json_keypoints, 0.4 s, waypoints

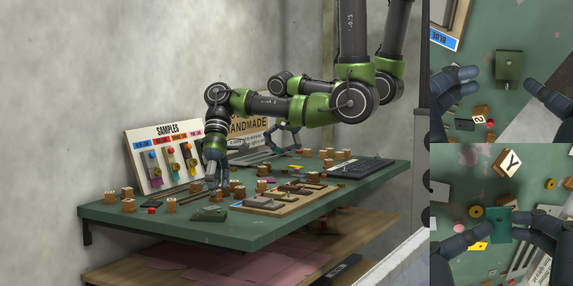R 505 -234 79, 40 0 -92, 88 30 38, 21, tips 0 -19 129, 12 19 130, -12 18 131. L 365 338 71, 1 -4 -100, -35 93 -4, 55, tips 0 37 134, 12 -35 135, -12 -35 136. Base. Camera -499 1587 435, 56 -81 -16, -82 -57 -1
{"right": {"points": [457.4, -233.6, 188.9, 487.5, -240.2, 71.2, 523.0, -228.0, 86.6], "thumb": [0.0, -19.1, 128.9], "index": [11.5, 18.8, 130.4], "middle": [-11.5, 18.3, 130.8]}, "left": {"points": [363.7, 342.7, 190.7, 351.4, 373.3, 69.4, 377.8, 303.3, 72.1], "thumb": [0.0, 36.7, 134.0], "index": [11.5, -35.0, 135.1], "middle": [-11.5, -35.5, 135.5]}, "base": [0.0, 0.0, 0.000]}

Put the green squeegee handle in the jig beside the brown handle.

{"right": {"points": [399.7, -108.3, 190.4, 431.8, -94.7, 74.8, 454.9, -103.2, 83.2], "thumb": [0.0, -13.5, 126.5], "index": [11.5, 14.2, 128.5], "middle": [-11.5, 13.6, 128.9]}, "left": {"points": [369.3, 360.0, 170.0, 355.1, 391.3, 49.0, 386.1, 322.8, 51.0], "thumb": [0.0, 36.2, 134.2], "index": [11.5, -35.1, 135.4], "middle": [-11.5, -35.8, 135.6]}}
